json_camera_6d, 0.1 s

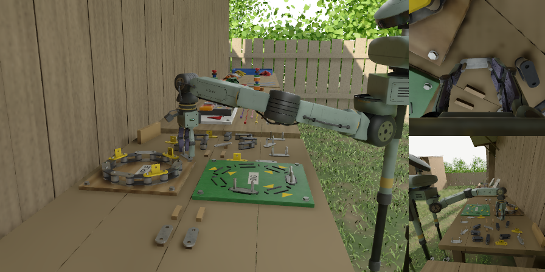R -61 50 1347, 0 97 25, -41 -23 88, 62. Base. Camera 412, 0 -97 -25
{"arm": {"position": [-0.061, 0.050, 1.347], "rotation": [-0.913, 0.099, -0.395, -0.407, -0.229, 0.884], "gripper": 0.062}, "base": [0.000, 0.000, 0.000]}

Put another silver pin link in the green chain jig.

{"arm": {"position": [-0.061, 0.050, 1.348], "rotation": [-0.913, 0.099, -0.395, -0.407, -0.230, 0.884], "gripper": 0.049}, "base": [0.000, 0.000, 0.000]}
